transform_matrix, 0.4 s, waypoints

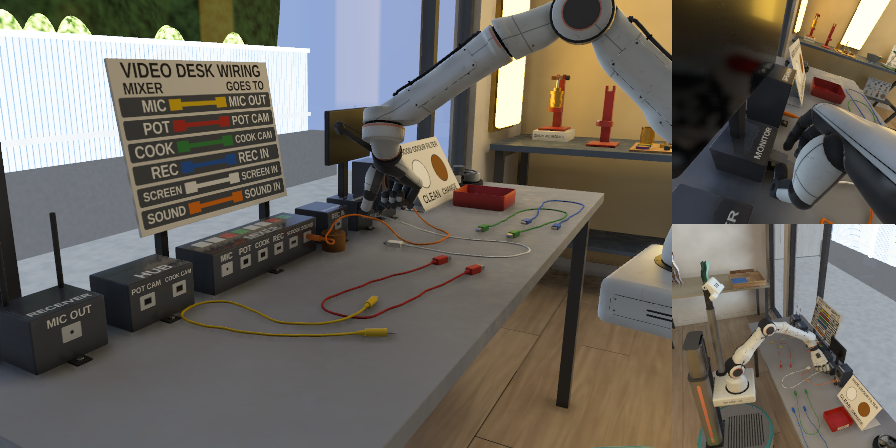R 755 73 37, 34 1 -94, 10 -100 2, 13, tips 25 42 155, 25 92 157, 8 62 105, -14 57 92, -31 57 82. Base. Camera -112 1173 372, 65 -72 -25, -74 -67 0
matrix: 0.935 0.096 0.341 0.755 0.098 -0.995 0.012 0.073 0.341 0.022 -0.940 0.037; gripper: 0.013; thumb: 0.025 0.042 0.155; index: 0.025 0.092 0.157; middle: 0.008 0.062 0.105; ring: -0.014 0.057 0.092; little: -0.031 0.057 0.082
base: 0.000 0.000 0.000

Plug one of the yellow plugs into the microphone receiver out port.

matrix: 0.940 -0.057 0.336 0.719 -0.048 -0.998 -0.035 0.066 0.337 0.016 -0.941 0.068; ring: -0.014 0.057 0.094; little: -0.030 0.055 0.085
